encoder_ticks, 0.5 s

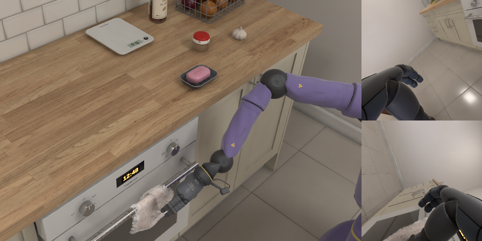R joints -53 121 32 80 -9 -24 99, 714 -552 721, 42 -44 -79, 91 21 36, 61, tips 17 2 106, 26 78 107, 7 78 107. L joints 121 6 -67 111 72 -116 95, 477 -21 972, 0 0 -100, -100 0 0, 83, tips 17 11 104, 26 -92 107, 7 -92 107. Torso joints 127. Camera 1388 41 1842, -57 -50 -65, -69 72 5
1448,3424,2409,2954,1951,1780,3171,61,17,2,106,26,78,107,7,78,107,3424,2118,1286,3307,2871,727,3133,83,17,11,104,26,-92,107,7,-92,107,127

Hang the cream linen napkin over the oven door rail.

1676,3436,2276,3218,2125,1618,3044,61,17,2,106,26,78,107,7,78,107,3424,2117,1285,3307,2870,727,3133,83,17,11,104,26,-92,107,7,-92,107,127
